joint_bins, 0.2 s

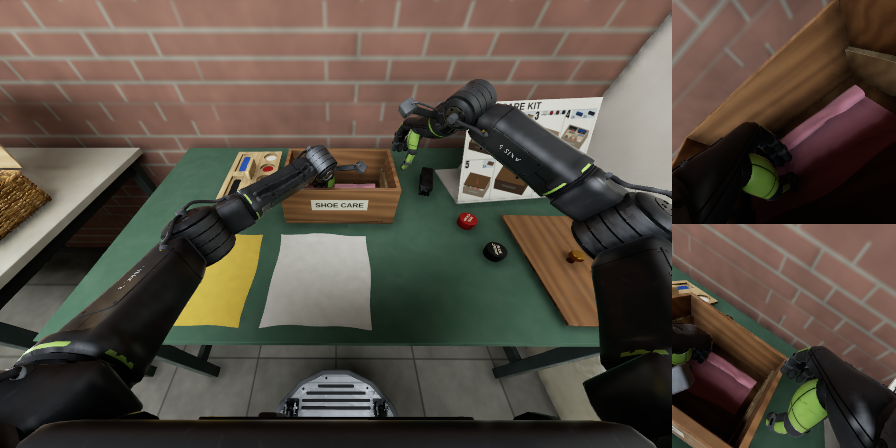R joints 81 39 -66 84 -118 66 -140, 643 -176 186, 10 18 -98, 99 10 12, 60, tips 15 9 124, 21 84 125, 4 84 125, -13 85 122, -28 87 109. L joints 70 7 -70 57 34 -68 52, 670 26 28, 3 1 -100, -100 -1 -3, 15, tips 15 -32 124, 21 -62 126, 4 -62 126, -13 -62 122, -28 -64 110. Torso joints 359. Base. Head 0 49. Camera 102 -1 525, 66 0 -75, 0 -100 0

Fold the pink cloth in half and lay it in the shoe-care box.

128 128 128 128 128 128 128 160 128 128 128 128 128 128 128 128 128 128 128 128 128 128 128 128 126 128 123 126 133 128 54 128 128 128 128 128 128 128 128 128 128 128 128 128 128 128 128 128 128 128 128 128
